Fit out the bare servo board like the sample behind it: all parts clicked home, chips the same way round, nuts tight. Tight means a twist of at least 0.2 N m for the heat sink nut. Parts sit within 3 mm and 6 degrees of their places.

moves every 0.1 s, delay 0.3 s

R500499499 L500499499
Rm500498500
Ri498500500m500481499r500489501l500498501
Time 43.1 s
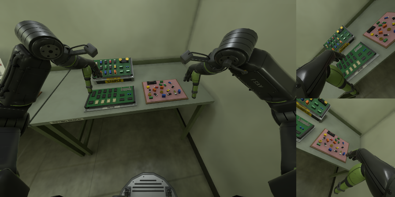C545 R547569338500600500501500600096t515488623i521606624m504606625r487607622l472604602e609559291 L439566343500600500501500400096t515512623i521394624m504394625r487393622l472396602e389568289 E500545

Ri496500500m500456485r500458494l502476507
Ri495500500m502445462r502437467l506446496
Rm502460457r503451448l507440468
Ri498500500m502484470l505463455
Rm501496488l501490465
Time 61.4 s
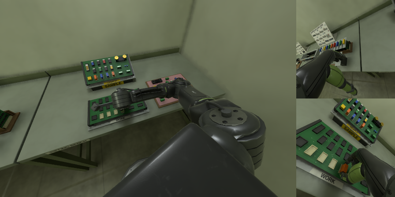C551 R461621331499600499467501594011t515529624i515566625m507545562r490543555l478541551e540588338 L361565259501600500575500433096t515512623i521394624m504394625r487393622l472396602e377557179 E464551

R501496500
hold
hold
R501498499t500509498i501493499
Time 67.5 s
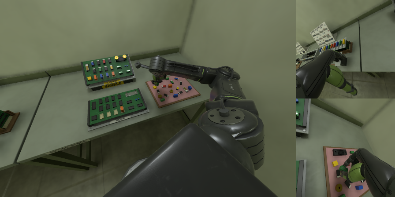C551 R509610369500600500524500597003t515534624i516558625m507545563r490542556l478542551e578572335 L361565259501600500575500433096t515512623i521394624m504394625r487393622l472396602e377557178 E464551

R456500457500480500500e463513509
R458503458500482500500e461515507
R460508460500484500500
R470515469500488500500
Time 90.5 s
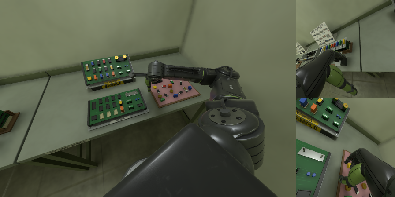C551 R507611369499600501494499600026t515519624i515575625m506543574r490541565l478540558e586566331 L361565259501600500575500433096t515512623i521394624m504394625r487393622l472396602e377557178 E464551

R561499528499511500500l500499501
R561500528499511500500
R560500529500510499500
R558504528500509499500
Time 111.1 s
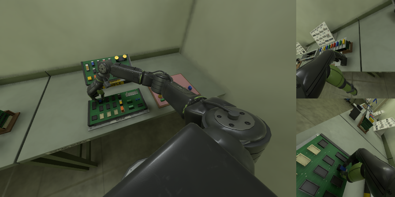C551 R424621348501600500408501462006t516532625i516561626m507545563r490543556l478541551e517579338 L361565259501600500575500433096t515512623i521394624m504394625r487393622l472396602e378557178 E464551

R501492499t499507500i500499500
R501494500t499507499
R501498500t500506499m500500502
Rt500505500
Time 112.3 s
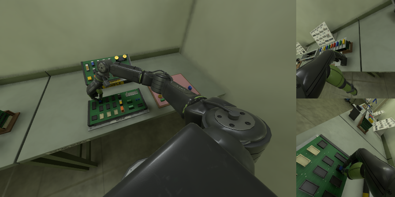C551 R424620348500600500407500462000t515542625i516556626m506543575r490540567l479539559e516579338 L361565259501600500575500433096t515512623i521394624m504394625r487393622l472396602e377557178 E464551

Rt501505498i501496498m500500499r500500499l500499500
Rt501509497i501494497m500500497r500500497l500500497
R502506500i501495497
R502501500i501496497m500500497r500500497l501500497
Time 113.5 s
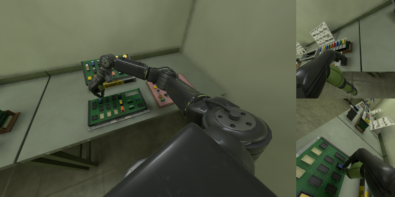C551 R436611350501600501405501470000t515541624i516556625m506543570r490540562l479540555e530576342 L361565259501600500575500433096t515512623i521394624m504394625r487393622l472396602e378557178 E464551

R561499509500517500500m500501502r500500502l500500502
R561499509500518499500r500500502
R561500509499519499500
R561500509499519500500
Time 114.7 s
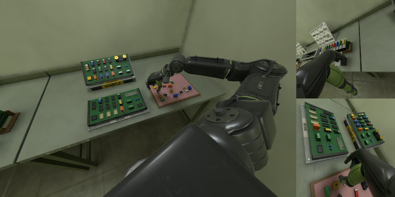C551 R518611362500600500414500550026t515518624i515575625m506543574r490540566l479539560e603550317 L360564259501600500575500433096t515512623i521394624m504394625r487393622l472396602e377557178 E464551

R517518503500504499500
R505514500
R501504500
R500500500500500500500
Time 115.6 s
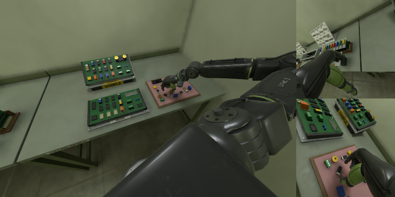C551 R532619364501600500419501559026t515518624i515575625m506543574r490540566l479539560e607541309 L360565259501600500575500433096t515512623i521394624m504394625r487393622l472396602e377557178 E464551

R500515500t500505500i500495500m499500500r500500501
R500510500t500504500i500496500m499500500r500500501
R500505500t500503500i500496500m500500501
Rt500503500i500495500l500500501
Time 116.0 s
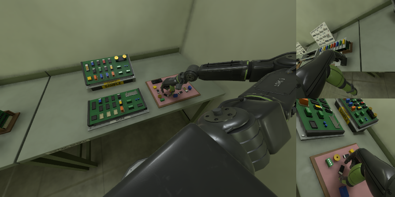C551 R531625364501600499420501560021t515522624i515572625m506543574r490540565l478539559e606544312 L360565259501600500575500433096t515512623i521394624m504394625r487393622l472396602e377557178 E464551

Rt500504500
Rt500501500i500498500
Rt500505499i500494499m500500498r500501498l501501498
R501499499t501510497i501490497m500500497r500500497
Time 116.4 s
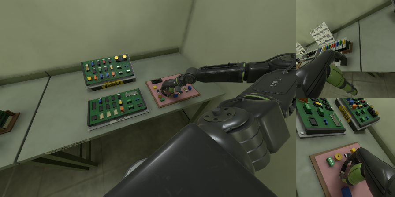C551 R531627365500600500420500560016t515525625i515570626m506543575r490540566l478539560e606544312 L361565259501600500575500433096t515512623i521394624m504394625r487393622l472396602e377557178 E464551

R501489499i501489497m500500497l501501497
R498477499500498500500t501512497i502488497m500500497r500500497l501500497
R487467496500489500500m500500497r500500497
R474464492500478500500m500500497r500500497l500500498
R462473489500469500500m500500497r500500497l500500498
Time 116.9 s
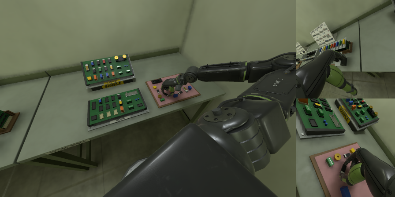C551 R530620364501600500418501558015t515526624i516568625m506543570r491540563l479540556e607543311 L360565259500600500575500433096t515512623i521394624m504394625r487393622l472396602e377557178 E464551

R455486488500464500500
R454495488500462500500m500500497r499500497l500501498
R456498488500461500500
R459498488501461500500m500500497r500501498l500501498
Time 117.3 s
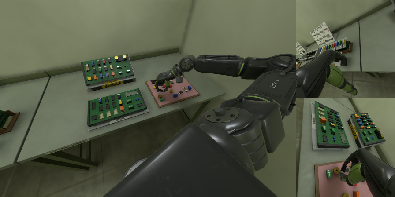C551 R516611360501600500402501521015t515526624i516568625m506543567r491540560l479540554e602551318 L360565259500600500575500433096t515512623i521394624m504394625r487393622l472396602e377557178 E464551

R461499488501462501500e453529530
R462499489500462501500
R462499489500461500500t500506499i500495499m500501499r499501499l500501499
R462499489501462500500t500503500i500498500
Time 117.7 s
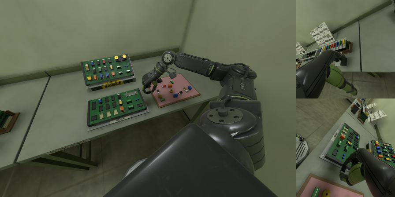C551 R497611355500600501407501463006t516532623i516562624m506543564r490541557l479541552e584567332 L361565259500600500575500433096t515512623i521394624m504394625r487393622l472396602e377557178 E464551

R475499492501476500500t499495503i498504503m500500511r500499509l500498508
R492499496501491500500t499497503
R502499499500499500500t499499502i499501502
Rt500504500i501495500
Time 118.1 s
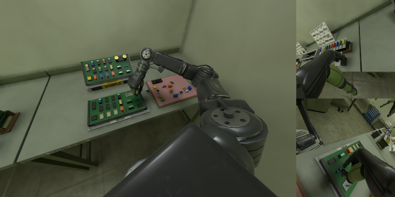C551 R483611351500600501437501422000t516537622i516558624m506544566r490541558l478541553e562574340 L361565259501600500575500433096t515512623i521394624m504394625r487393622l472396602e378557178 E464551

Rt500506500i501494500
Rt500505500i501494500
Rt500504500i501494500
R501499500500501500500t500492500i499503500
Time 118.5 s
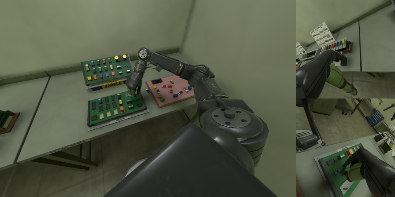C551 R482611351500600501438501421000t515538624i516557626m506544574r490540566l478539559e561574341 L361565259500600500575500433096t515512623i521394624m504394625r487393622l472396602e377557178 E464551

R505499505500507500500t500481500i498520500
R508499511500516500500t500479500i498522500
R511499516500526500500i499519499
R513499519500533500500i500507499
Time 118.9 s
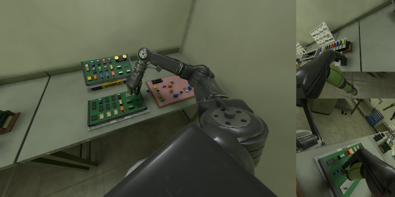C551 R484611353500600501432501427011t515528625i515564627m506544574r490540566l478539559e562574340 L361565259501600500575500433096t515512623i521394624m504394625r487393622l472396602e377557178 E464551

R513499519500537500500i500501499
R512499518500538500500
R512499517500538500500
R511500517500538500500
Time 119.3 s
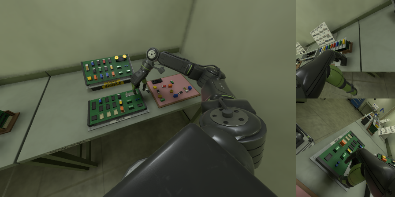C551 R488611361501600500405501469027t515518625i515576626m506544574r490540566l478539559e574572337 L361565259501600500575500433096t515512623i521394624m504394625r487393622l472396602e377557178 E464551

R511500517500539500500
R511501517500539500500
R512503517500539500500
R512506517500539500500
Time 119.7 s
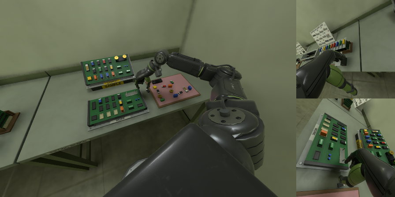C551 R493611369501600500404501527027t515518625i515576626m506544574r490540566l478539559e583568332 L361565259501600500575500433096t515512623i521394624m504394625r487393622l472396602e377557178 E464551

R511510516501538500500
R509515514501534500500e497505501
R505520508500522500500e495506502
R502519503500511500500
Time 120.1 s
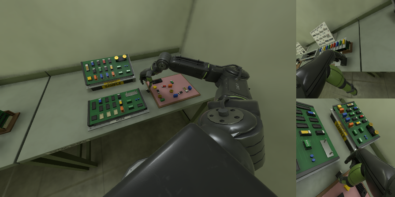C551 R498614376501600499429501571027t515518625i515576626m506544574r490540566l478539559e586567331 L361565259501600500575500433096t515512623i521394624m504394625r487393622l472396602e377557178 E464551

R501512500
R501503499
hold
hold
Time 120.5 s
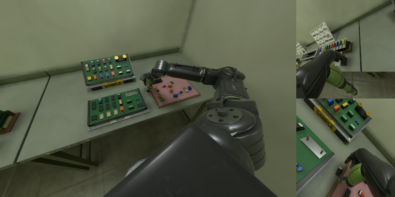C551 R499622378501600499446501584027t515518625i515576626m506544574r490540566l478539559e584570331 L361565259501600500575500433096t515512623i521394624m504394625r487393622l472396602e377557178 E464551

hold
R501500499
R501507500
R501514500500501500500t500502500i500498500
R501517500t501507499i501493499m500500499r500500499l501500499
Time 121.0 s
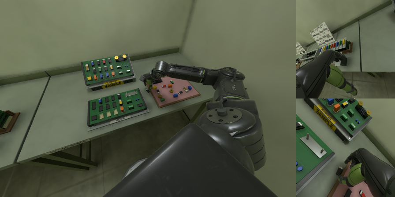C551 R499622378501600499446501584027t515518625i515576626m506544574r490540566l478539559e585570331 L361565259501600500575500433096t515512623i521394624m504394625r487393622l472396602e377557178 E464551

R501516500t500505500i500495500m499500500r500500501l501500500
R500511499t500504500i500495500m500500501r500500501
R500504499t500503500i500496500m500500501l500500501
Rt500504500i500495500
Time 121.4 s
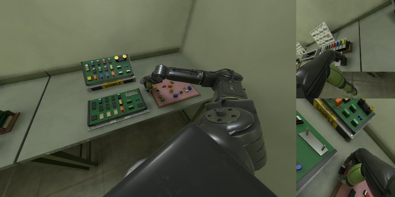C551 R499630378501600499447501585019t515523624i515571625m506544574r490540566l479539559e584572331 L361565259501600500575500433096t515512623i521394624m504394625r487393622l472396602e377557178 E464551

Rt500504500i500495500
Rt500502499i501496499m500500499r500500499
R501502498t500506498i501492498m500500497r500500498l500500498
R501500498t501511497i502488497r500500497
R501491498m500500497r500500497l501500497
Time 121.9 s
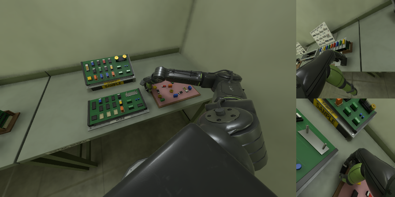C551 R499630379500600500447500585016t515525625i515569626m506543574r490540566l479539560e584573331 L361565259501600500575500433096t515512623i521394624m504394625r487393622l472396602e377557178 E464551

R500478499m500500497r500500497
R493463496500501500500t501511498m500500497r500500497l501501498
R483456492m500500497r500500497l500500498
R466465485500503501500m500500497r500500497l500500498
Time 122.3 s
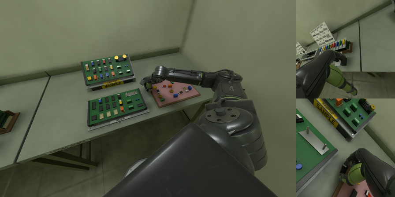C551 R499626378501600499447501585015t515525624i516567625m506544570r490540563l479539557e584571331 L361565259501600500575500433096t515512623i521394624m504394625r487393622l472396602e377557178 E464551

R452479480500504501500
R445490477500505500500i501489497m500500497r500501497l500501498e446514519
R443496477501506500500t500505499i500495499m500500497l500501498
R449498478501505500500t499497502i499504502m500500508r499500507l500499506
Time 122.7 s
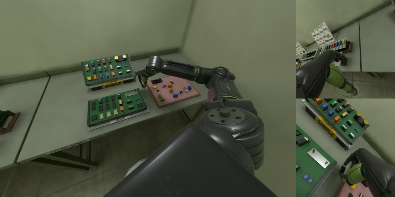C551 R485611372499600499450500587003t516533623i517559623m506544567r491540559l479540554e573574337 L360565259500600500575500433096t515512623i521394624m504394625r487393622l472396602e377557178 E464551

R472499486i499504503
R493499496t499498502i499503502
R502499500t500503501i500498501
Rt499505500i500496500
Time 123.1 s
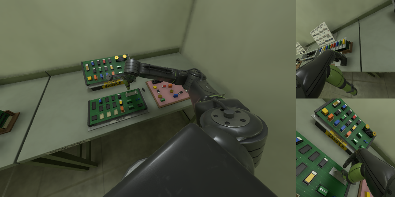C551 R465611364500600500456500590003t516533624i516560625m507543572r490540564l479539558e553578341 L361565259501600500575500433096t515512623i521394624m504394625r487393622l472396602e378557178 E464551

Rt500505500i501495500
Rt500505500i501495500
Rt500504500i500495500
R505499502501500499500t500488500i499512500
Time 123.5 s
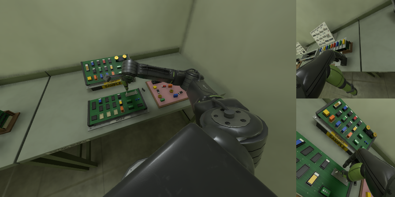C551 R465611364499600500456500590000t515537624i516557626m506544574r490540566l479539560e552578341 L361565259501600500575500433096t515512623i521394624m504394625r487393622l472396602e377557178 E464551

R512499506502499496500t500477500i499521500
R520499511504497491500i499521499
R526499516507495487500
R529500518509494485500
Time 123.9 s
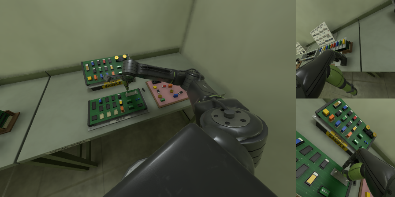C551 R468611366504600502455500589017t515524625i516569626m506544574r490540566l479539560e553578341 L361565259501600500575500433096t515512623i521394624m504394625r487393622l472396602e377557178 E464551

R529502517510494484500t500499500
R528505517510494483500
R528512516510494484500
R523519513509495487500
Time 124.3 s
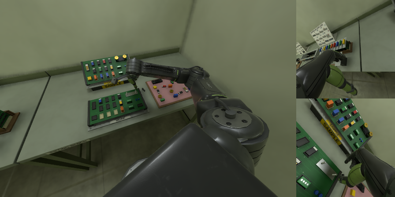C551 R481611374526595517447500585028t515517625i515577625m506544574r490540566l479539560e558574341 L361565259501600500575500433096t515512623i521394624m504394625r487393622l472396602e377557178 E464551

R513525507506497492500
R505521502503499496500
R501510499e499501500
hold
